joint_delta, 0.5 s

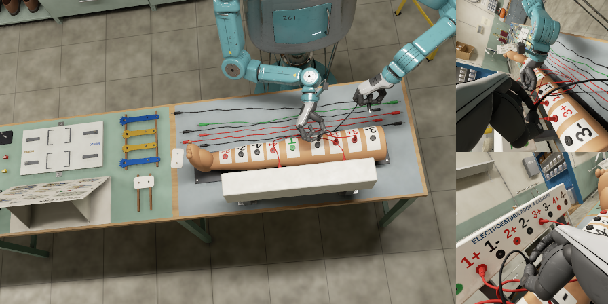R joints 32 7 -69 94 -45 -83 156, 518 11 193, 82 45 -34, 49 -87 3, 2, tips 17 33 107, 19 55 109, 7 44 64. L joints 61 59 -55 119 85 -60 -46, 446 181 276, 39 0 -92, 1 100 0, 1, tips 17 -35 107, 19 -58 107, 7 -45 65. Torso joints 390. Base. Camera 1070 -141 1808, -32 -10 -94, 8 99 -13

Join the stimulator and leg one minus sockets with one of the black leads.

R495499498487495510511498t500505497i501494497m500500501 L500500500500500500500499t500497499i501503498m500501499 B500500500
